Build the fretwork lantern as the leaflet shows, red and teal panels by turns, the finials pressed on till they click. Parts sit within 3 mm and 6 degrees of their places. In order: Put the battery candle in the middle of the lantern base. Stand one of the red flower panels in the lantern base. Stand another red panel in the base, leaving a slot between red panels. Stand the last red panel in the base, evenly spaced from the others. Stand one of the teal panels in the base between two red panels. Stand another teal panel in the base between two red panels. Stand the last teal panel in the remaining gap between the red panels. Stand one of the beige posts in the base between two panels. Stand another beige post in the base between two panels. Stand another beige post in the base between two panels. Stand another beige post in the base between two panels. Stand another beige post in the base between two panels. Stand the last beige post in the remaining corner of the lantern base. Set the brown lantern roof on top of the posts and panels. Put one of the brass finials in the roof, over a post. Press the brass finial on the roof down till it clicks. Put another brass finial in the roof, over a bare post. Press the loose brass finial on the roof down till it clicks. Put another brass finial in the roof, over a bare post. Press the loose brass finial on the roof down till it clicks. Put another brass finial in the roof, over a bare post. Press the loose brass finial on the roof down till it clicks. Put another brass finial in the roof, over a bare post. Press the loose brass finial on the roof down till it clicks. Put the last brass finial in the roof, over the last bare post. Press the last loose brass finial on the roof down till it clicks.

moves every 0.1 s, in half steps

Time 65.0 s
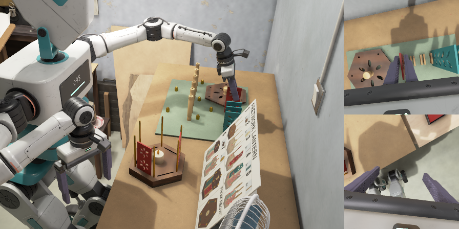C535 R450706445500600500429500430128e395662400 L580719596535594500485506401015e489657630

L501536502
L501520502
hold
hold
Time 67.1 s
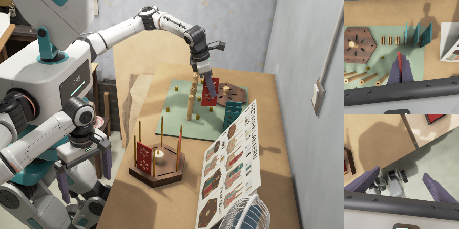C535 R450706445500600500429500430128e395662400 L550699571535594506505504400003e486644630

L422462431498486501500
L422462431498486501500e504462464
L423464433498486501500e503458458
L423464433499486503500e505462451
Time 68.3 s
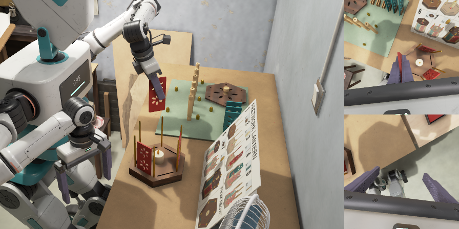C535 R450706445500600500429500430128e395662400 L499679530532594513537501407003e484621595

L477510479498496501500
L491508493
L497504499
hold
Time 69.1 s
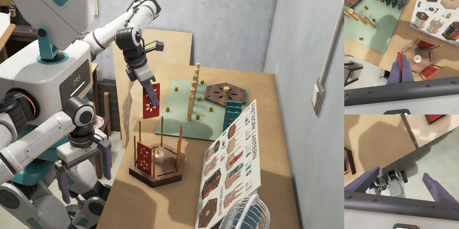C535 R450706445500600500429500430128e395662400 L495685527532594513538500408003e484622592

L500580500
L502598499
L502602499e522536491
L500596500e520534490
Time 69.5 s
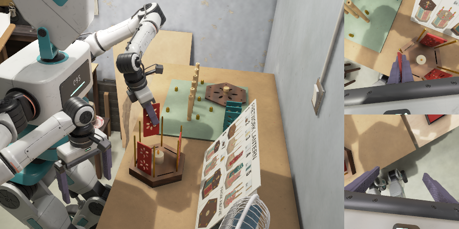C535 R450706445500600500429500430128e395662400 L496706527532594514538501408003e489629590

L498584501e517534489
L498562501e512526493
L500536500
L499516498
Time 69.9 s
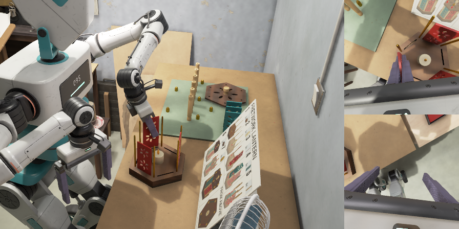C535 R450706445500600500429500430128e395662400 L495718527532594514538500408003e492635588

hold
hold
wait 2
L501500502498500501500
L501504502
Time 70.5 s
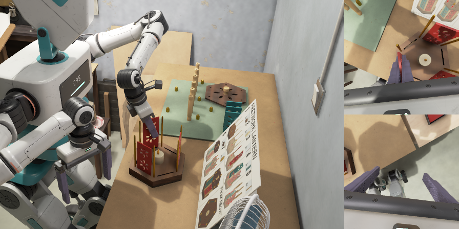C535 R450706445500600500429500430128e395662400 L495718527532594513538500408003e492635588

L500508500
L500512500
L500512500
L500510500
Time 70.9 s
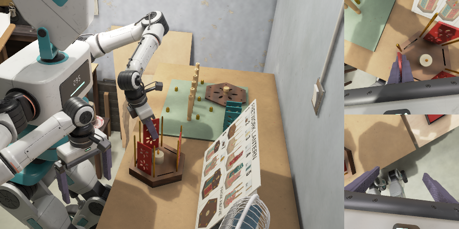C535 R450706445500600500429500430128e395662400 L496720527532594513538500408003e492636588

L499510498
L499510498
L500510500
L500510500
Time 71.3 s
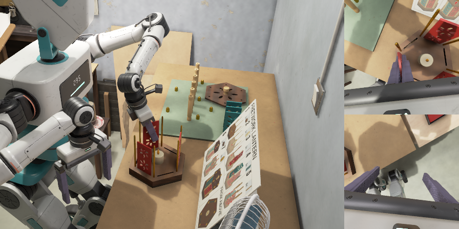C535 R450706445500600500429500430128e395662400 L495722527532594513538500408003e493637588

L500510500
L500508500
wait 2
L500500500
hold
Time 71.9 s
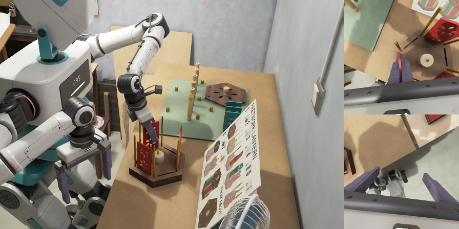C535 R450706445500600500429500430128e395662400 L495723527532594513538500408003e493638587

hold
hold
L500500500500500500512
hold
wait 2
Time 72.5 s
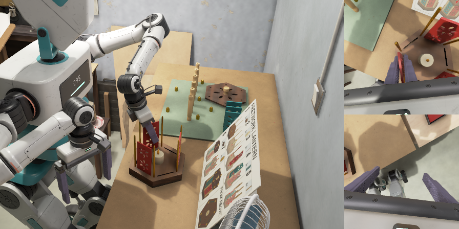C535 R450706445500600500429500430128e395662400 L495723527532594513538500408015e493638587

hold
hold
L500494500
L500480500
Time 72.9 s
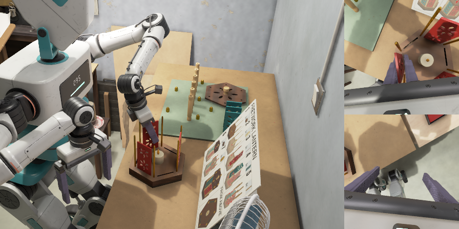C535 R450706445500600500429500430128e395662400 L495722527532594513538500408015e493637588

L500460500
L500442500
L500438500
L500452500
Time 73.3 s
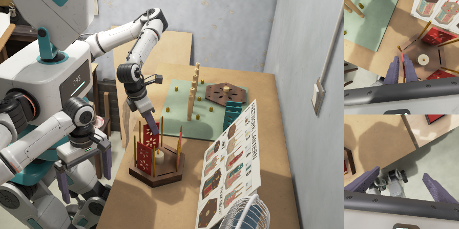C535 R450706445500600500429500430128e395662400 L495711527532594513538499408015e491633590

L500472500500500500493
L500484500
L500490500
L502492499
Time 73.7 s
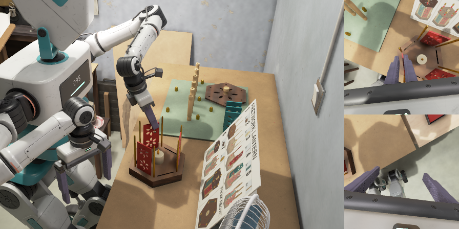C535 R450706445500600500429500430128e395662400 L495707527532594513538499408006e490631591

L502492499
L500490500
L500490500
L500490500
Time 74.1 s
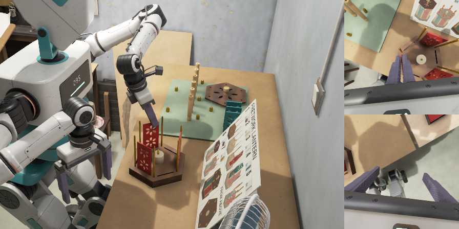C535 R450706445500600500429500430128e395662400 L496705527532594513538499408007e490630591

L500490500
L500488500
L501480502
L501466502e489480504
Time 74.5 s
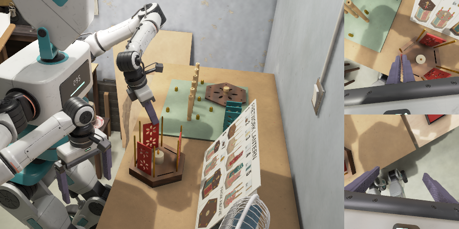C535 R450706445500600500429500430128e395662400 L496702527532594513538499408007e489629591

L514456503500502500508
L548452514502510499500
L580460525503516501500
L597478529503518501500
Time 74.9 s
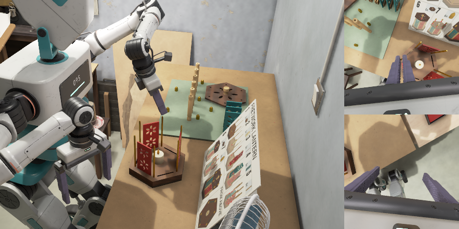C535 R450706445500600500429500430128e395662400 L505692529533594511532500405015e488628597

L600494532503520501500
L602502532502520499500e507522534
L604506531502520499500e506522528
L604506531502522499500e509524518
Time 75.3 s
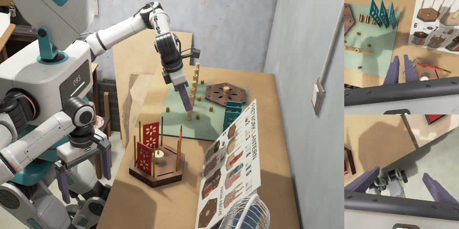C535 R450706445500600500429500430128e395662400 L528692536533594508517502402015e490633604

L604506531502522499500e509522512
L604506531504522499500
L604506531503520497500
L603508529501520497500
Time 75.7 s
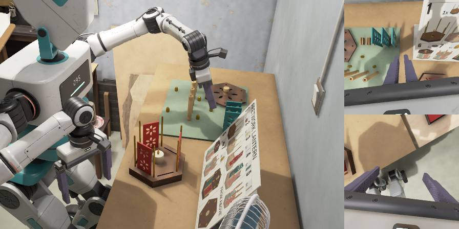C535 R450706445500600500429500430128e395662400 L551693542533594504501504400015e492638605

L599508529502520499500
L588508524502518499500
L571510518501516497500
L547512510500510496500
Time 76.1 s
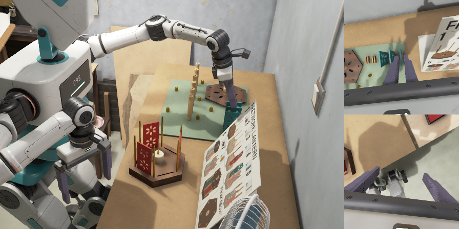C535 R450706445500600500429500430128e395662400 L570695548533594501488505401015e495644600

L525510503501506497500
L511504500501502497500
hold
hold
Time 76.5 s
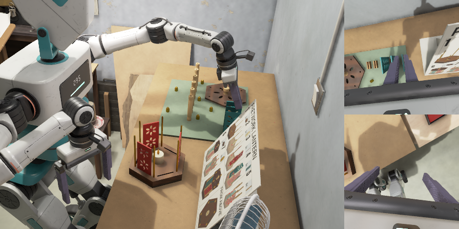C535 R450706445500600500429500430128e395662400 L573697548534594500486506401015e496645598

hold
hold
hold
L499500498
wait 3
L500510500
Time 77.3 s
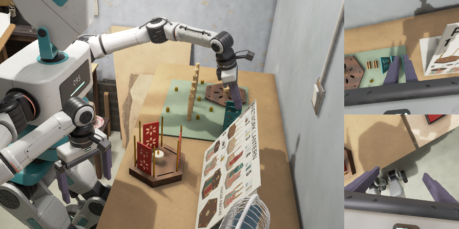C535 R450706445500600500429500430128e395662400 L573696548535594500486506401015e496645599

L498524501e500502506
L499544503
L501556504
L501572504
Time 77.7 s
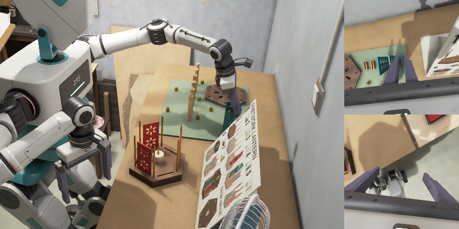C535 R450706445500600500429500430128e395662400 L573705548535594501486506401015e496648601

L500580504500502500500
L500574504
L501560502
L501540502e501512504
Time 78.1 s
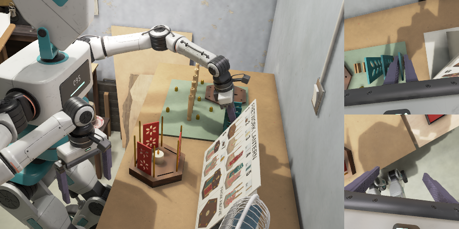C535 R450706445500600500429500430128e395662400 L573721549535594500485506401015e497655603

L499524503
L500510500
hold
L500500500
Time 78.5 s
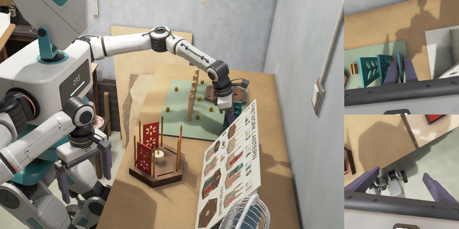C535 R450706445500600500429500430128e395662400 L573724549535594500485506401015e498656603

L500498500500500500485
hold
hold
hold
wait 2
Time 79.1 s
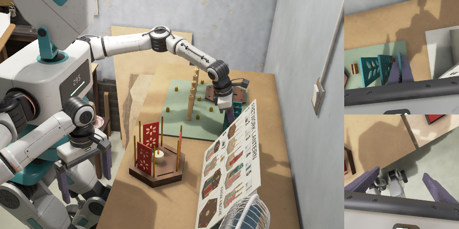C535 R450706445500600500429500430128e395662400 L573724549535594500485506401003e498656603

L500486500
L500470500
L500446500
L497430497500498500500
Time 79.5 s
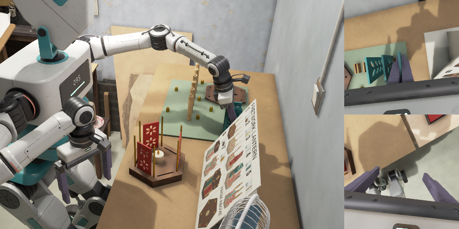C535 R450706445500600500429500430128e395662400 L573718549535594500485506401003e497653603

L478424481500494500500
L457428461500490500500e491456482
L443434445498486501500e492454473
L433444438498484501500e492460469
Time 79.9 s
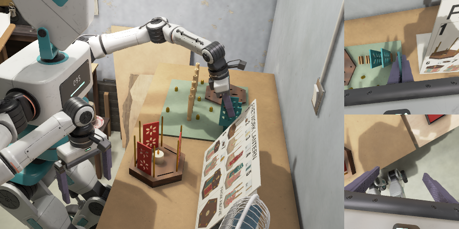C535 R450706445500600500429500430128e395662400 L565702542535594502492505400003e495645600

L430450435498482501500e491464465
L430450435498482501500e490464457
L429448433499482503500e486464452
L429448433498482501500
